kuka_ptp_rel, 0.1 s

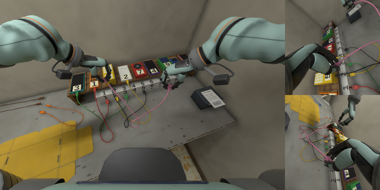R joints 94 78 -67 132 122 -62 22, 364 -105 261, 0 0 -100, 33 94 0, 12, tips 14 26 104, 21 50 105, 6 49 105. L joints 82 83 -55 131 112 -71 43, 405 152 259, 0 0 -100, -67 74 0, 8, tips 13 -28 105, 20 -48 105, 5 -48 105. Torso joints 266. Base. Head 0 48. Camera 124 -2 534, 59 0 -81, 0 -100 0

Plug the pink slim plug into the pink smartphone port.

R: PTP_REL {A1 -0.09, A2 0.09, A3 0.02, A4 -0.03, A5 0.07, A6 0.03, A7 -0.18}
R: GRIP(0.2)
L: PTP_REL {A1 0.08, A2 -0.14, A3 -0.06, A4 -0.05, A5 -0.04, A6 -0.09, A7 0.12}
L: GRIP(0.0)
